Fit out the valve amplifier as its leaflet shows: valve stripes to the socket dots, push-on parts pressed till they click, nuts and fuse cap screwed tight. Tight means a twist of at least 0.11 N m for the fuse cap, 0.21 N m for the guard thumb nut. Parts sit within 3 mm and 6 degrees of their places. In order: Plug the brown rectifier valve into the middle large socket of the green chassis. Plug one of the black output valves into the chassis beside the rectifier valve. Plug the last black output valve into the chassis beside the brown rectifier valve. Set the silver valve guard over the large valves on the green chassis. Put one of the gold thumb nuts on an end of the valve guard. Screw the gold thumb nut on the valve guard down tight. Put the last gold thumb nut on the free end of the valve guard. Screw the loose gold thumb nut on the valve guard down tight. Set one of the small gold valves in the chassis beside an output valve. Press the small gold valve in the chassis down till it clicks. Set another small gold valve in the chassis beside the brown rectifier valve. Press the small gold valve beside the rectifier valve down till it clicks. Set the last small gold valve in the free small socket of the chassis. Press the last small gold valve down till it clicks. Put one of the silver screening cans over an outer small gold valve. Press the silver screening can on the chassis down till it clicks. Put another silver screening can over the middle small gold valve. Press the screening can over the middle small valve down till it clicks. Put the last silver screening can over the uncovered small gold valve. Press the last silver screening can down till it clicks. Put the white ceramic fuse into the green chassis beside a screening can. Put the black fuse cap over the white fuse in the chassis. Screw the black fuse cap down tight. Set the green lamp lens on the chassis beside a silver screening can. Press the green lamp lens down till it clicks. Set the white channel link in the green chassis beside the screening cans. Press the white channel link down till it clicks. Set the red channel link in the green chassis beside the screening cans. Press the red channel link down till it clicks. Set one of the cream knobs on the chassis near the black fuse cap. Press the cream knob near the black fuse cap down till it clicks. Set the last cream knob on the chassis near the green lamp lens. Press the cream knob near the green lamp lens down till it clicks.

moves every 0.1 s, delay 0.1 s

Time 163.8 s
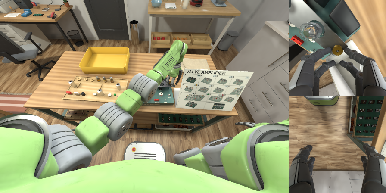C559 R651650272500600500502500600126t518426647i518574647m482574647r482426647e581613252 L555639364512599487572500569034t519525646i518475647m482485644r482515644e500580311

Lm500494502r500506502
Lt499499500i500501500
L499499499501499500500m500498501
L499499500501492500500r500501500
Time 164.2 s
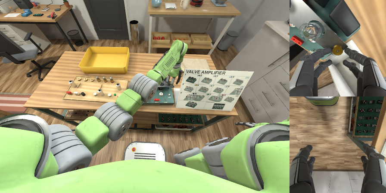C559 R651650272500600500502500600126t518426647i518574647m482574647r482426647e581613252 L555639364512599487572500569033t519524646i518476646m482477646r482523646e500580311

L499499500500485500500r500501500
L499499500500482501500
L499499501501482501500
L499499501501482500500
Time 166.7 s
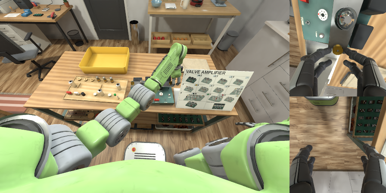C559 R651650272500600500502500600126t518426647i518574647m482574647r482426647e581613252 L557639368517599503483500599032t518524646i518476646m482476647r482524647e498592307

Lt500496500i500505500m500505500r500495500
Lt500501500i500502500m500505500r500495500
Li500500499m500505500r500497500
Lt500491497i500511496m500508497r500491497
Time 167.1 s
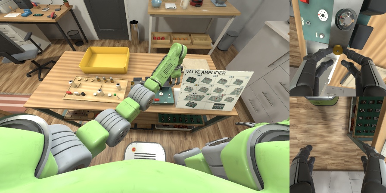C559 R652650272500600500502500600126t518426647i518574647m482574647r482426647e581613252 L556639368517599503483500599024t518520647i518480647m482482647r482517647e498592307

L498499498500507500500t500478492i500528487m500524488r500475488
L498499497500515500500t500469485i500542476m500536477r500463476
L499499496500518500500t500468483i500543473m500532478r500468477
L499499496500518500500t500470485i500541476m500526484r500474483
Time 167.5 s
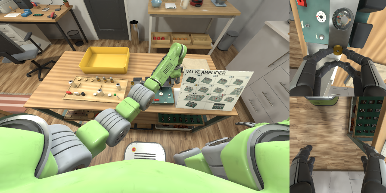C559 R651650272500600500502500600126t518426647i518574647m482574647r482426647e581613252 L556639367517599501494500600020t518517646i518482646m482494642r482504642e498592307

L498499496500519500500t500472486i500538479m500523486r500477486
L498499496500519500500t499474487i500537480m500522487r500478487
L498499496499519500500t499475488i500535482m500520489r500479488
L497499496499519500500t499476489i500534483r500480489
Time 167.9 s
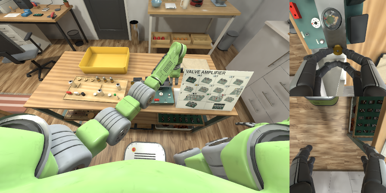C559 R651650272500600500502500600126t518426647i518574647m482574647r482426647e581613252 L556639366517599497521500598019t519517646i518482646m482494642r482504642e498589308

L497499496500519499500m500519490r500481489
L498499496500519499500t499477489i501533483m500518490
L498499496500519500500t498478490i501532484m500518491r500482490
L497499496500519500500i501532484m500517491r500483490
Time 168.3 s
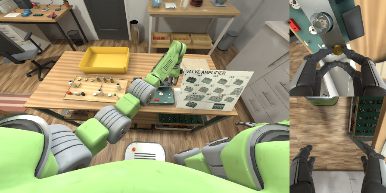C559 R651650272500600500502500600126t518426647i518574647m482574647r482426647e581613252 L556639365516598492547500588020t520517646i518482647m482494642r482504642e499586309

L497499496500520500500i501532485r500483491
L498499496500519500500t498479491i501532484r500484491
L500499495500511500500i502529486m500516492
L501499495500504500500i502528486m500515492r500485492
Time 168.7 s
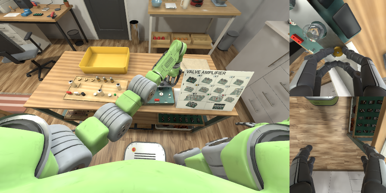C559 R652650272500600500502500600126t518426647i518574647m482574647r482426647e582613252 L555639364512598488570500572017t519517646i518483646m482494642r482504642e500582310

L502499495t499481491i502527487r500486492
Lt498481492i502526488m500514493r500486493
Lt499486495i502520492m500510495r500490495
Lt499495499i501507498m500504499r500496499
Lt500501500i500499500m500499500r500501500
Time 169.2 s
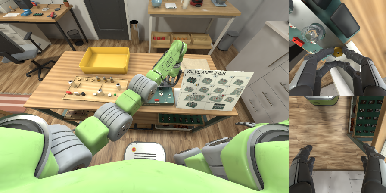C559 R652650272500600500502500600126t518426647i518574647m482574647r482426647e582613252 L555639364512599488572500569018t520517646i518483646m482494642r482505642e500581310

Lt500501500m500499500
Lt500502499i500499499m500498499r500502499
Li500499500m500498500r500502500
Lt499504500i500496500m500492501r500508501
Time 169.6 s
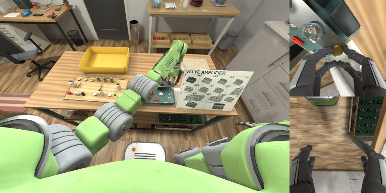C559 R652650272500600500502500600126t518426647i518574647m482574647r482426647e581613252 L555639364512599487572500569025t520521647i518480647m482491643r482507642e500581311

Lt499505500i500495500m500489503r500513503
Lt498505500i500495500m500488503r500513503
Lt499501500i500498500m500491503r500510503
Lr500506502
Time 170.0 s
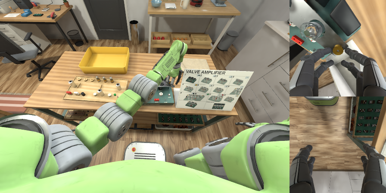C559 R651650272500600500502500600126t518426647i518574647m482574647r482426647e581613252 L555639364512598487572500569035t519526646i518475647m482481645r482519645e500581311

Lt500498500i500501500m500497501r500504501
L499499499500499500500
L499499500500492500500
L499499500501485501500m500499500
